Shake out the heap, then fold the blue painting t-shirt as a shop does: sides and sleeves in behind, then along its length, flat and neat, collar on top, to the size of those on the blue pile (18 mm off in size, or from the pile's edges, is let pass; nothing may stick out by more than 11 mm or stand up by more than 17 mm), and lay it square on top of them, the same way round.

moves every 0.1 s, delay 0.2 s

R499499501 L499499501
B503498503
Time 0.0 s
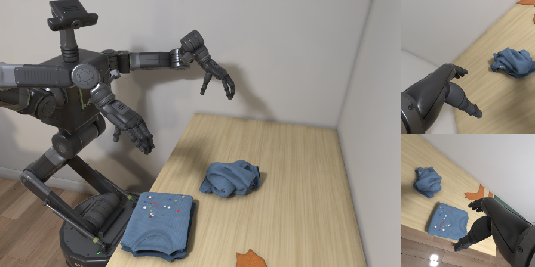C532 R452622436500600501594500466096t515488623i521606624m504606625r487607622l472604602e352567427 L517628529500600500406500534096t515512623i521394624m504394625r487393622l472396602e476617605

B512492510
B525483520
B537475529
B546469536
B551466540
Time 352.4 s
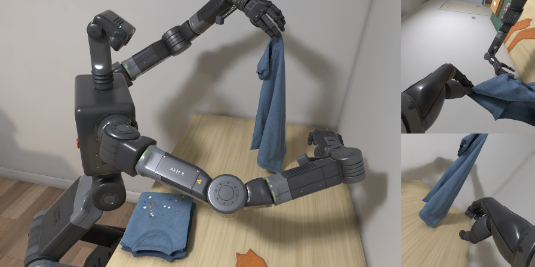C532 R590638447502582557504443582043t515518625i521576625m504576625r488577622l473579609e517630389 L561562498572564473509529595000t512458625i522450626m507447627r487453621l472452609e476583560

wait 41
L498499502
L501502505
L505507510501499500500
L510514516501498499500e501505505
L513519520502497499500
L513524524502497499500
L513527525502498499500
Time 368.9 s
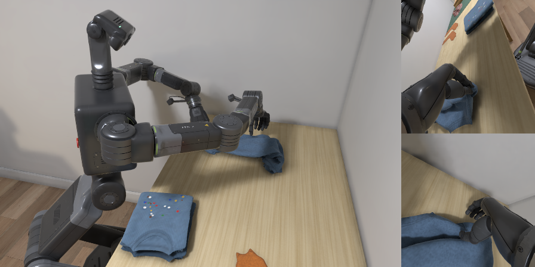C532 R561683546497600495552506585046t515517624i521577625m504577625r488577622l472580609e521627455 L500683534520598495484508598000t512458625i522450625m507447627r487453621l472452609e429630608

R498508498
hold
hold
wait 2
R500493499501499500500
R501487499501497500500
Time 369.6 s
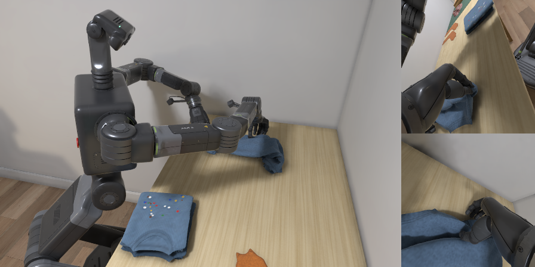C532 R561687546497600494553507585046t515517624i521577625m504577625r488577622l472580609e520629455 L500683534520598495484508598000t512458625i522450625m507447627r487453621l472452609e429630608

R502482499501495500500
R502482500501493500500
R504486502501492500500
R507491504502491499500
R509495506502490499500
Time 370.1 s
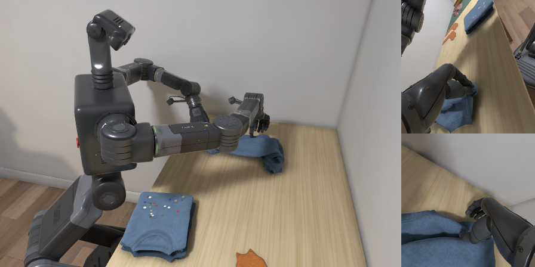C532 R561682546497600495547506588046t515517624i521577625m504577625r488577622l472580609e521627455 L500683534520598495484508598000t512458625i522450625m507447627r487453621l472452609e429630608

R510496507502490499500
R510497508502491499500
R509500506502491499500
R506506503502492499500
R503509501501493499500e474494539
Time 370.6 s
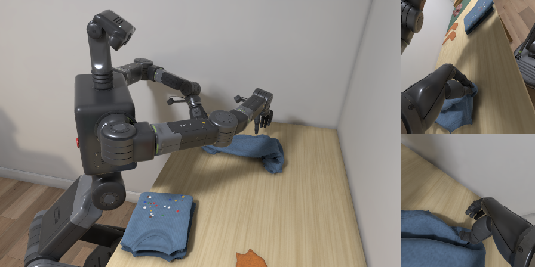C532 R566679550499600498532502595046t515517624i521577625m504577625r488577622l472580609e517627463 L500683534520598495484508598000t512458625i522450625m507447627r487453621l472452609e429630608

R500508498e475492537
R497503498500498500500e483494522
Re496499505
hold
hold
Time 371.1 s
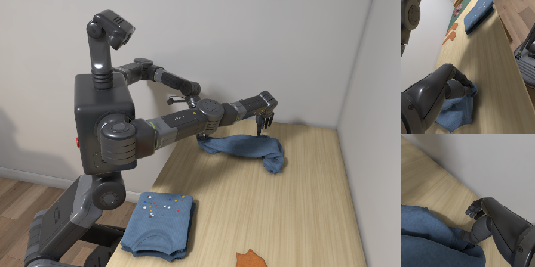C532 R568683551499600500523500597046t515517624i521577625m504577625r488577622l472580609e506624478 L500683534520598495484508598000t512458625i522450625m507447627r487453621l472452609e429630608

R499498498
hold
R501499499500501499500e507504489
R501501499501503499500e517511475
R500505497502505499500e522514467
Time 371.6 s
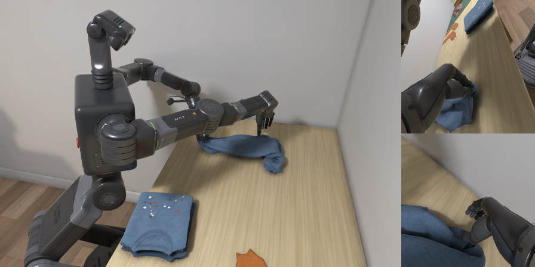C532 R568682551499600500523500597046t515517624i521577625m504577625r488577622l472580609e507625478 L500683534520598495484508598000t512458625i522450625m507447627r487453621l472452609e429630608

R499508496503507499500
R499511496502508499500
R499511497503508499500
R499509498503507499500
R500506498502505499500
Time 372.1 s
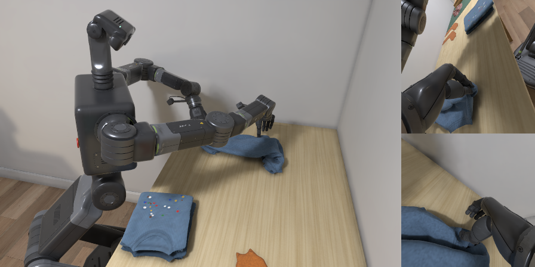C532 R569686551501600502532498595046t515517624i521577625m504577625r488577622l472580609e515630465 L500683534520598496484508598000t512458625i522450625m507447627r487453621l472452609e429630608

R500503499501503499500
hold
R499500498
hold
hold
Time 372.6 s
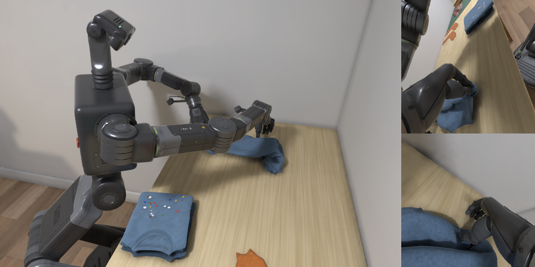C532 R569690551503600504539495592046t515517624i521577625m504577625r488577622l472580609e516633462 L500683534520598495484508598000t512458625i522450625m507447627r487453621l472452609e429630608

hold
R499493499500501501500
R499489499
R498485499499500501500
R498487498
R498490499
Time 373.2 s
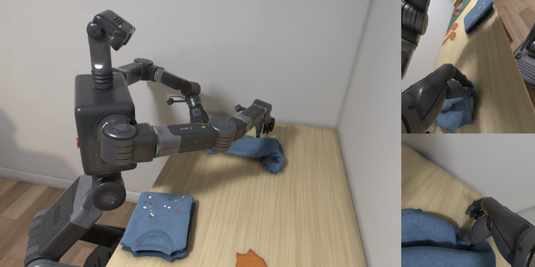C532 R569688551502600504540495592046t515517624i521577625m504577625r488577622l472580609e517632461 L500683534520598495484508598000t512458625i522450625m507447627r487453621l472452609e429630608

hold
hold
hold
R499497497
R497496496499500501500
R496496494
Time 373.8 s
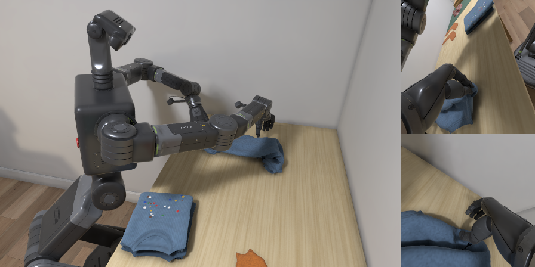C532 R569685551501600503539496592046t515517624i521577625m504577625r488577622l472580609e517630461 L500683534520598495484508598000t512458625i522450625m507447627r487453621l472452609e429630608

R495497493499500501500
R495500492498500500500
R495503493498500500500
R496507495
R498508497
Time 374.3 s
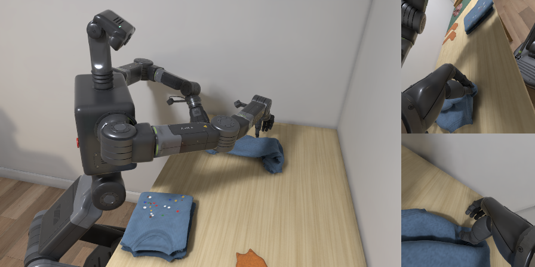C532 R567684548501600501539499592046t515517624i521577625m504577625r488577622l472580609e519629457 L500683534520598495484508598000t512458625i522450625m507447627r487453621l472452609e429630608

R498508499500500501500
R499508499
R499507498
R500504498
R500501499
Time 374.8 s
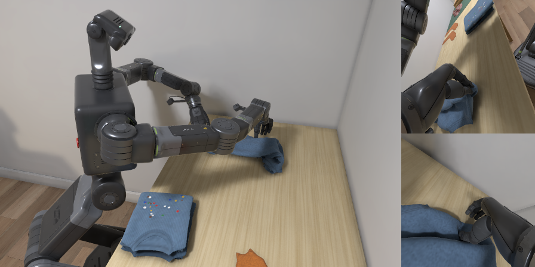C532 R566689547499600500540500592046t515517624i521577625m504577625r488577622l472580609e519632458 L500683534520598495484508598000t512458625i522450625m507447627r487453621l472452609e429630608

R499500499
Re500497501
hold
hold
hold
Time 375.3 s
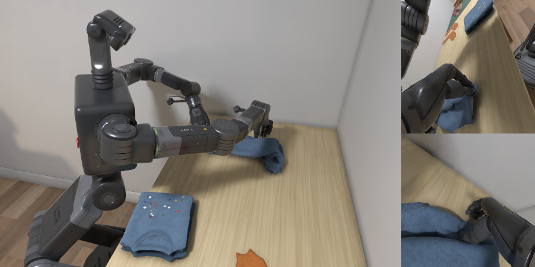C532 R566690547499600500540500592046t515517624i521577625m504577625r488577622l472580609e518632458 L500683534520598495484508598000t512458625i522450625m507447627r487453621l472452609e429630608

hold
R499500499
R499502499
R499503499
R499503498
R499502499
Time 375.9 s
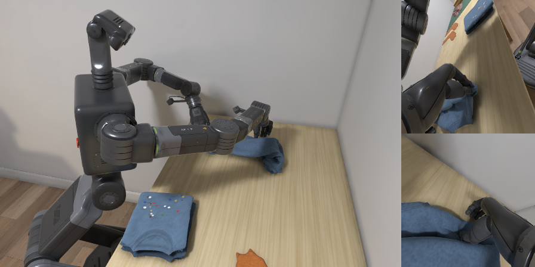C532 R566691547499600500540500592046t515517624i521577625m504577625r488577622l472580609e518632458 L500683534520598495484508598000t512458625i522450625m507447627r487453621l472452609e429630608

R499503499
R499503499
hold
hold
R499503498
